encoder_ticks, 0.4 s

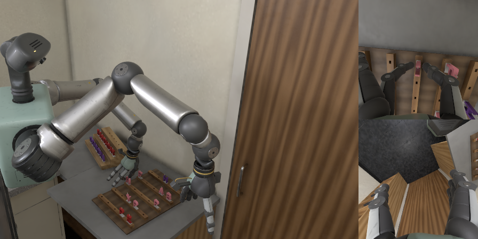R joints 128 -11 112 97 71 35 95, 501 -452 1297, 0 0 -100, 0 100 0, 126, tips 0 -75 145, 23 74 147, 0 74 147, -23 74 147. L joints 81 33 -117 89 -71 -7 -13, 471 267 927, -13 18 -97, 94 35 -6, 17, tips 0 18 144, 23 -103 129, 0 -17 147, -23 -102 129. Torso joints 931. Base. Camera 101 -1130 2006, 38 81 -45, 92 -40 5
3506,1925,3321,3154,2861,2449,3130,126,0,-75,145,23,74,147,0,74,147,-23,74,147,2968,2428,719,3061,1240,1967,1903,17,0,18,144,23,-103,129,0,-17,147,-23,-102,129,931,0,0,2048

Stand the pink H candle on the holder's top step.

3506,1925,3322,3154,2861,2449,3130,126,0,-75,145,23,74,147,0,74,147,-23,74,147,2968,2428,720,3062,1240,1967,1903,8,0,14,144,23,-103,128,0,-12,147,-23,-103,129,931,0,0,2048
